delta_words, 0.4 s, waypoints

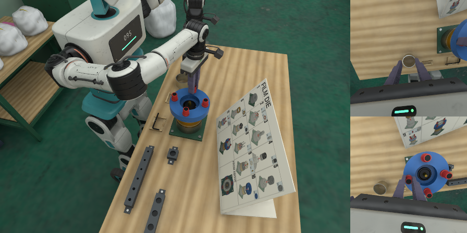R 59 646 648, 0 100 0, -54 0 -84, 22. L 67 636 845, 0 100 0, -25 0 -97, 46. Base. Camera 824, -2 79 61, 100 3 0

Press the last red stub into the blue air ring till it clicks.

R up 1 tipaway 0 open 18 L right 0
